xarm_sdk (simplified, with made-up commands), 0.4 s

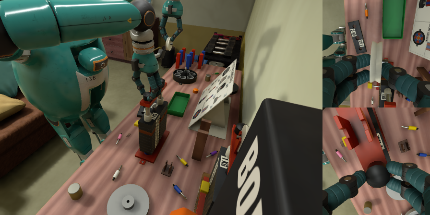R 459 -122 314, 3 7 -100, 95 -32 1, 24, tips 0 -21 145, 12 21 146, -12 20 146. L 413 214 412, -4 0 -100, 100 -1 -4, 9, tips 0 13 145, 12 -13 146, -12 -13 146. Base. Camera 675 -569 623, -28 75 -60, 93 37 4
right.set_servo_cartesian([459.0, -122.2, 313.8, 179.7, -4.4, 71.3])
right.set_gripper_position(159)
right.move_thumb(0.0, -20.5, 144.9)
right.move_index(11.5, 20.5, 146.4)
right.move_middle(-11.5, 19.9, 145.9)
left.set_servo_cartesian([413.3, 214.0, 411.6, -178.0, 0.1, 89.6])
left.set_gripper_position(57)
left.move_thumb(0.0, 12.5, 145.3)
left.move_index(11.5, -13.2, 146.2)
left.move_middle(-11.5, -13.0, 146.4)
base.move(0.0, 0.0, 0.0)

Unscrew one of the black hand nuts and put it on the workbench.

right.set_servo_cartesian([459.9, -122.8, 313.9, 175.5, -3.5, 126.6])
right.set_gripper_position(57)
right.move_thumb(0.0, -6.9, 140.3)
right.move_index(11.5, 9.6, 143.0)
right.move_middle(-11.5, 10.0, 142.7)
left.set_servo_cartesian([413.4, 213.9, 412.2, -178.0, 0.1, 89.6])
left.set_gripper_position(0)
left.move_thumb(0.0, -2.8, 137.8)
left.move_index(11.5, -1.3, 141.6)
left.move_middle(-11.5, -1.3, 141.9)
base.move(-0.1, 0.1, 0.0)
